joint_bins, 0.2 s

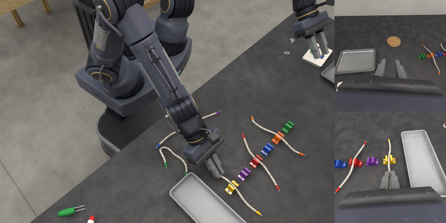R joints -30 30 -40 115 31 -5 149, 557 -259 24, 68 -10 -73, -14 -99 0, 5. L joints -22 23 -36 95 47 27 109, 617 242 147, 72 -27 -64, -35 -94 0, 27. Torso joints 373. Camera 640 -595 793, -35 44 -82, 79 61 -1

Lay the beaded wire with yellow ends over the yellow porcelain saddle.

126 129 127 128 129 129 128 46 128 128 128 128 128 128 128 61 128
